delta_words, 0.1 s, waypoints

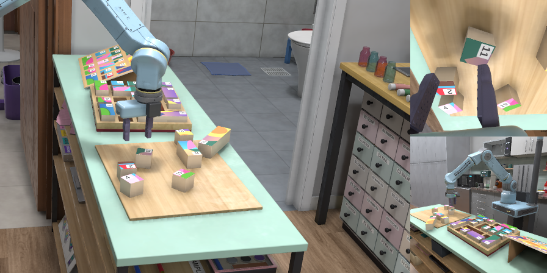R -83 667 1585, 1 100 0, 87 -1 49, 48. Base. Camera 763, 4 39 92, 100 -10 0

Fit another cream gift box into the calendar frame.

R left 2 near 8 cw 36 B500500500
